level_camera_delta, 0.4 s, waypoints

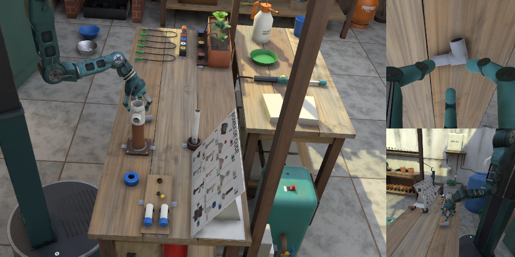R -159 1158 1487, 15 99 7, -88 10 47, 55, tips 0 -35 153, 31 18 152, -31 18 152. Base. Camera 1253, 5 65 76, 100 -7 0

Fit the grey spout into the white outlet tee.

R495563499492500517501t500501500i499499500m501499500 B500500500
